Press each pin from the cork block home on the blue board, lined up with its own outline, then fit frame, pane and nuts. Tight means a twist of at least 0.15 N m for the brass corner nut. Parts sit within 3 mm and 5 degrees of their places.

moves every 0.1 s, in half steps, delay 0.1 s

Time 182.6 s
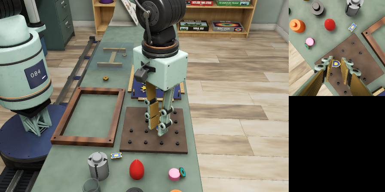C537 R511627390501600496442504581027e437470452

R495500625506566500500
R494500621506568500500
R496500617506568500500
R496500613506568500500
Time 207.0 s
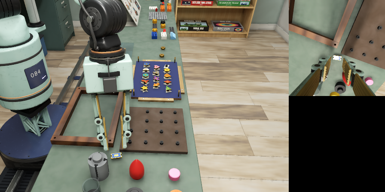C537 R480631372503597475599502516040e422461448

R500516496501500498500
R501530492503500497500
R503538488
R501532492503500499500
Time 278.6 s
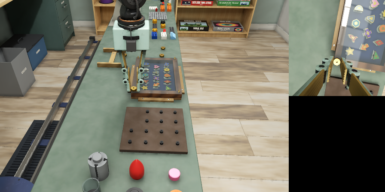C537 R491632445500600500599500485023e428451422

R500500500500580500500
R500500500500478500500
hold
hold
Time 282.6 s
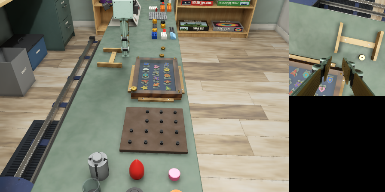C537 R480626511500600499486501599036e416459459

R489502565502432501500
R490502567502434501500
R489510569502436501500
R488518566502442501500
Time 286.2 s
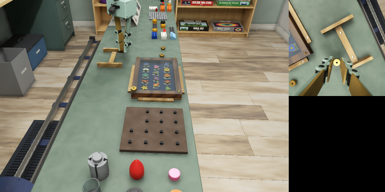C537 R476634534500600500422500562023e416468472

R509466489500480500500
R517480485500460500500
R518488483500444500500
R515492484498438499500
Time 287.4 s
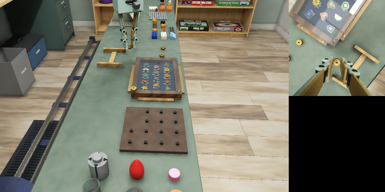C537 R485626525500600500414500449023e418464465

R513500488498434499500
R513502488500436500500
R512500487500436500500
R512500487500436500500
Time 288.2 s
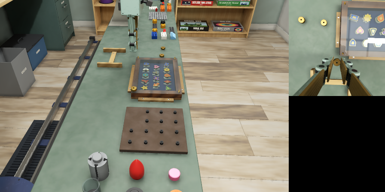C537 R490626519500600500497500400023e422465461

R516504483500434500500
R518504481501440498500
R515508484501464498500
R511514489
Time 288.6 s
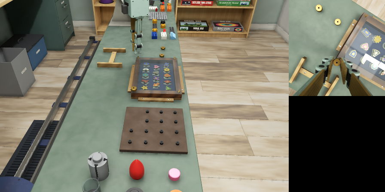C537 R494627516500600501542501409023e424466459

R504512495498498499500
hold
hold
hold
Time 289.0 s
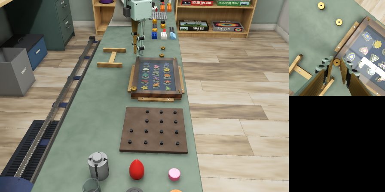C537 R495629515500600500544500410023e425466460

hold
R500504500
R500508500
R500512500
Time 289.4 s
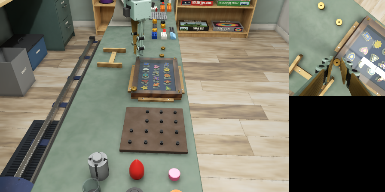C537 R495630515500600500544500410023e425467460

R500512500
R500512500
R500508500
hold
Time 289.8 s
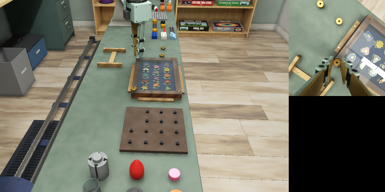C537 R495632515500600500544500410023e426468461

hold
R502500501500534500500
R502500501500568500500
R502500501502580501500
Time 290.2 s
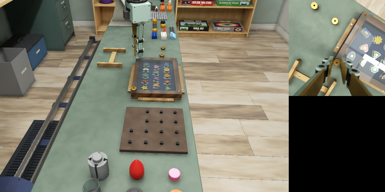C537 R495632515500600500520500402023e426468461

R502500501502580501500
R502500501500580500500
R500500500500582500500
R501500498500582500500
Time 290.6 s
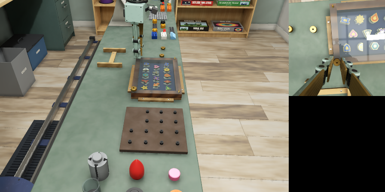C537 R495632515500600500459500409023e426468461

R501500498500580500500
R501500498500580500500
R501500498500580500500
R501500498500580500500
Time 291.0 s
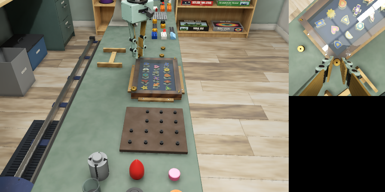C537 R495632515500600500414500449023e426468461

R501500498500580500500
R501500498500580500500
R501500498500580500500
R501500498500580500500
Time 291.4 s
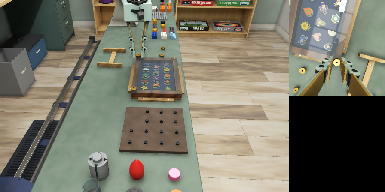C537 R495633514500600500400500509023e426468460

R499500497500580500500
R499500497500580500500
R499500497500580500500
R499500497499580502500
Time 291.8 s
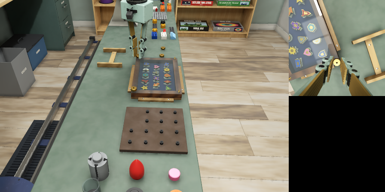C537 R495633514500600501424500565023e426468460

R499500497499580502500
R498500499499580502500
R498500499500580500500
R498500499500580500500
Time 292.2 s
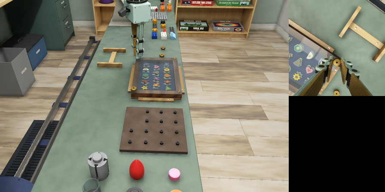C537 R494633514500600500475500597023e426468461

R498500499499580502500
R498500499499580502500
R498500499500580500500
R498498499500580500500
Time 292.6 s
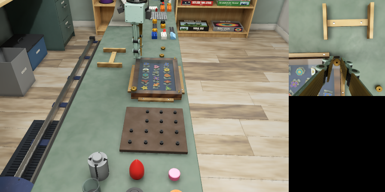C537 R494633515500600500536500593023e426468461

R498498499500580500500
R500498500502580501500
R500498500502582501500
R499498502500582500500
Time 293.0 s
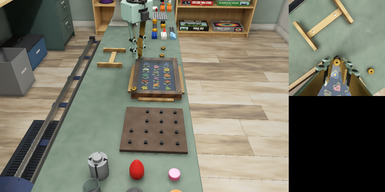C537 R494633515500600500584500555023e426468461

R499498502500580500500
R499498502500578500500
R500498500502580501500
R499498502502580501500
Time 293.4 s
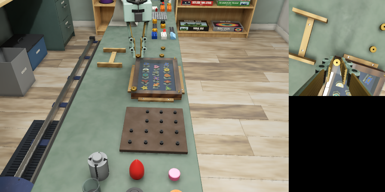C537 R495633515500600500600500496023e426468461

R499498502500580500500
R499498502500580500500
R499498502500570500510
R499498502502540501508
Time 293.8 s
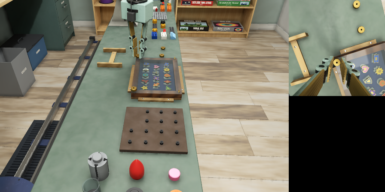C537 R495633515500600500581500442025e426468461

hold
hold
R501502498500488500500
R501502498500458500500
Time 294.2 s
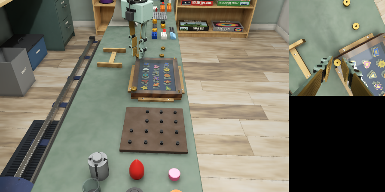C537 R495632515500600500580500440031e426468461

R501500498500430500500
R501500498500420500500
R501500498500420500500
R500500500500420500500
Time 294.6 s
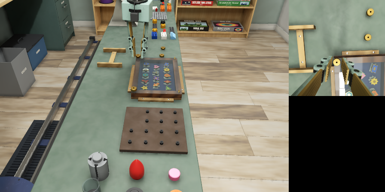C537 R495633515500600500600500492031e426468461

R498500499500420500500
R500500500500420500500
R500500500500420500500
R500500500500420500500
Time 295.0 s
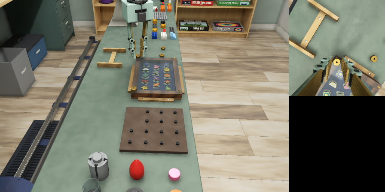C537 R495632515500600500586500551031e426468461

R500500500500420500500
R500500500500420500500
R500500500500420500500
R500500500500420500500
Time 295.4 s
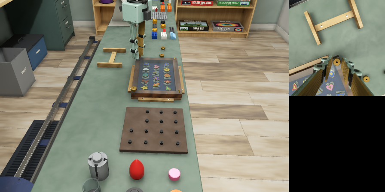C537 R495632515500600500540500592031e426468461

R500500500500420500500
R500500500500420500500
R500500500500420500500
R500500500500420500500
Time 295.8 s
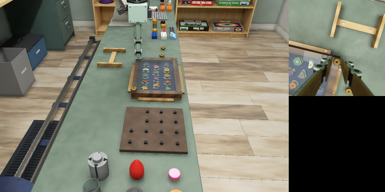C537 R495632515500600500480500598031e426468461

R500500500500420500500
R500500500500420500500
R500500500500420500500
R500500500500420500500
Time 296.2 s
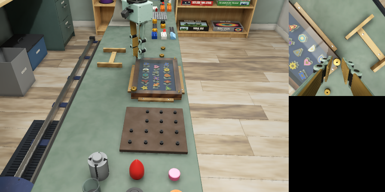C537 R495632515500600500427500568031e426468461

R500500500500420500500
R500500500500420500500
R500500500500420500500
R500500500500420500500
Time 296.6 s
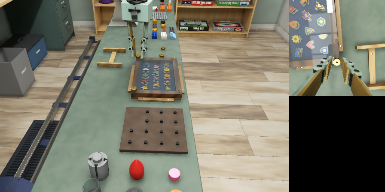C537 R495632515500600500401500513031e426468461

R500500500500420500500
R500500500500420500500
R500500500500420500500
R500500500500420500500
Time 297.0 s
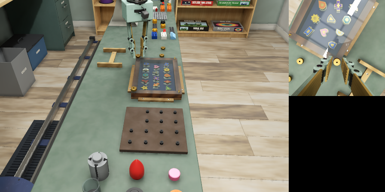C537 R495632515500600500412500453031e426468461

R500500500500420500500
R500500500500420500500
R500500500500420500500
R500500500500420500500
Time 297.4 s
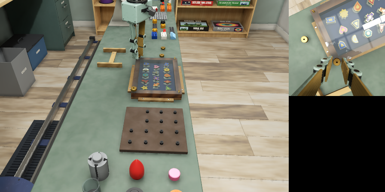C537 R495632515500600500455500410031e426468461

R500500500500420500500
R500500500500420500500
R500500500500420500500
R500500500500420500500
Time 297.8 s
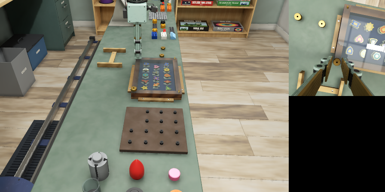C537 R495632515500600500516500401031e426468461

R500500500500436500500
R500500500500468500500
hold
hold
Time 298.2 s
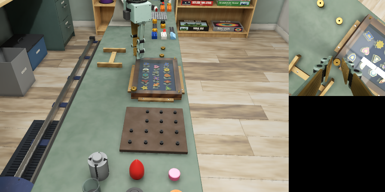C537 R495632515500600500544500410031e426468461

R500500500500502500486
hold
hold
hold
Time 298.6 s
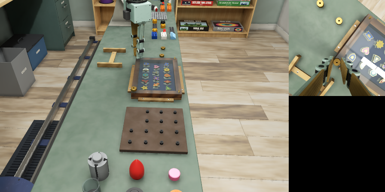C537 R495632515500600500544500410024e426468461

R500500500500504500500
R500500500500530500491
R500500500500562500500
R500500500500578500500
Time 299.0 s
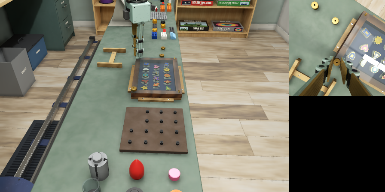C537 R495632515500600500521500402023e426468461

R500500500500580500500
R500500500500580500500
R500500500500580500500
R500500500500580500500
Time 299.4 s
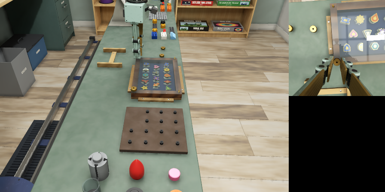C537 R495632515500600500461500408023e426468461

R500500500500580500500
R500500500500580500500
R500500500500582500500
R500500500500580500500
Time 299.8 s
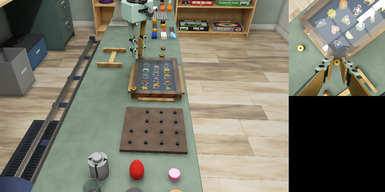C537 R495633515500600500414500448023e426468461

R500500500500580500500
R500500500500580500500
R500500500500580500500
R500500500500580500500
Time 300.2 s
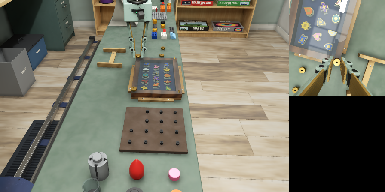C537 R495633515500600500400500507023e426468461

R500500500500580500500
R500500500501580498500
R500500500501580498500
R500500500500580500500
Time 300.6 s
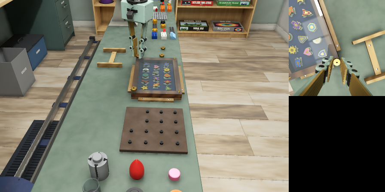C537 R495633514500600500423500564023e426468460

R500500500499580502500
R500500500500582500500
R500500500500582500500
R500500500500580500500
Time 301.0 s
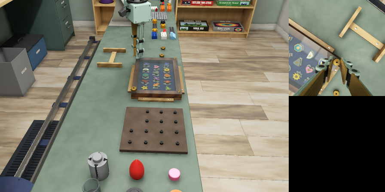C537 R495633515500600500475500597023e426468461

R500500500500580500500
R500500500500580500500
R500500500500580500500
R500498500500580500500
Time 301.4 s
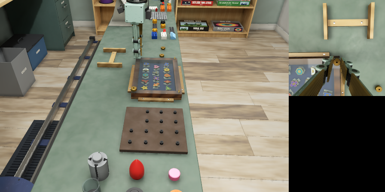C537 R495633515500600500535500594023e426468461

R500498500500580500500
R500498500500580500500
R500498500500580500500
R500498500500580500500
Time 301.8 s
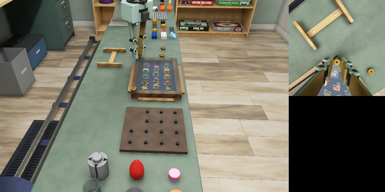C537 R495633515500600500583500556023e426468461

R500498500500580500500
R500498500500580500500
R500498500500580500500
R500498500500580500500
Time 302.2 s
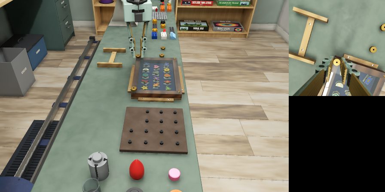C537 R495633515500600500600500498023e426468461

R500498500500582500500
R500498500500582500500
R500498500500572500510
R500498500502542501508
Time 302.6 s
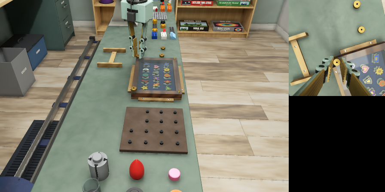C537 R495633515500600500581500441023e426468461

hold
hold
R500502500500492500500
R500502500500462500500
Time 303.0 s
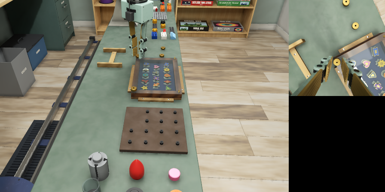C537 R495632515500600500579500438031e426468460

R500500500500432500500
R500500500500420500500
R500500500500420500500
R500500500500420500500
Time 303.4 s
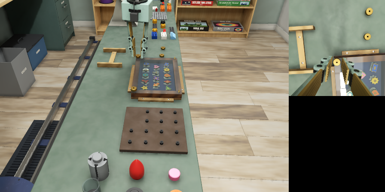C537 R495633515500600500599500490031e426468461

R500500500500420500500
R500500500500420500500
R500500500500420500500
R500500500500420500500
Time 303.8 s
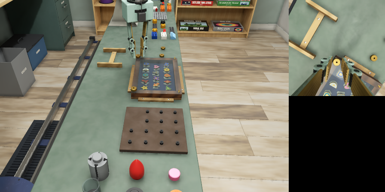C537 R495632515500600500587500549031e426468461

R500500500500420500500
R500500500500420500500
R500500500500420500500
R500500500500420500500
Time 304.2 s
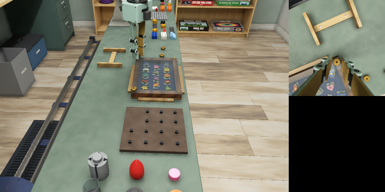C537 R495632515500600500542500591031e426468461

R500500500500420500500
R500500500500420500500
R500500500500420500500
R500500500500420500500
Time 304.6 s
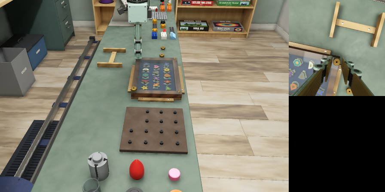C537 R495632515500600500482500598031e426468461

R500500500500420500500
R500500500500420500500
R500500500500420500500
R500500500500420500500
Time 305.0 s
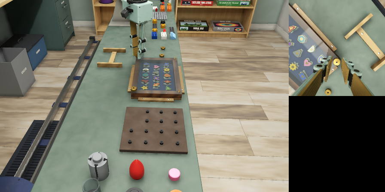C537 R495632515500600500428500570031e426468461

R500500500500420500500
R500500500500420500500
R500500500500420500500
R500500500500420500500
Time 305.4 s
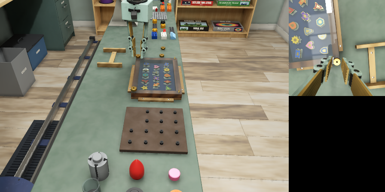C537 R495632515500600500401500515031e426468461

R500500500500420500500
R500500500500420500500
R500500500500420500500
R500500500500420500500
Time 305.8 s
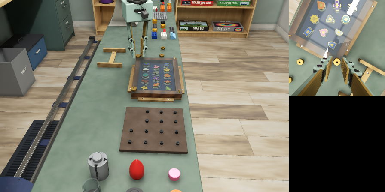C537 R495632515500600500411500455031e426468461

R500500500500420500500
R500500500502420501500
R500500500502420501500
R501500498500420500500
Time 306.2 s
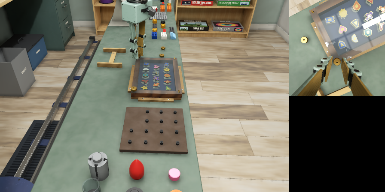C537 R495632515500600500453500411031e426468461

R500500500500420500500
R500500500500420500500
R500500500500420500500
R500500500500420500500
